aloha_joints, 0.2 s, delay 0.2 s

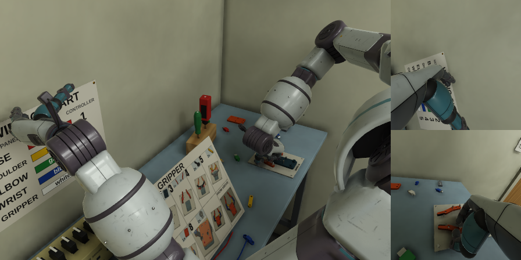R joints 88 56 -128 114 53 -94 -159, 445 -447 11, 26 -22 -94, -52 -85 5, 6, tips 24 40 133, 26 77 135, 9 54 92. L joints 36 10 10 114 33 -67 98, 781 247 496, 64 -77 9, -72 -55 43, 119, tips 21 14 152, 30 -130 154, 6 -130 154. Torso joints 562. Base. Camera 83 677 868, 45 -72 -52, -85 -53 0
[0.634, 0.175, 0.172, 1.991, 0.579, -1.174, 1.711, 1.00, 0.021, 0.014, 0.152, 0.030, -0.130, 0.154, 0.006, -0.130, 0.154, 1.533, 0.982, -2.242, 1.986, 0.919, -1.647, -2.781, 0.05, 0.024, 0.040, 0.133, 0.026, 0.077, 0.135, 0.009, 0.054, 0.092, 0.562, 0.000, 0.000, 0.000]

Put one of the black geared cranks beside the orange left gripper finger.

[0.634, 0.175, 0.172, 1.991, 0.579, -1.174, 1.711, 1.00, 0.021, 0.013, 0.152, 0.030, -0.130, 0.154, 0.006, -0.130, 0.154, 1.561, 1.004, -2.235, 2.020, 0.930, -1.673, -2.792, 0.05, 0.024, 0.040, 0.133, 0.026, 0.077, 0.135, 0.009, 0.054, 0.092, 0.562, 0.000, 0.000, 0.000]
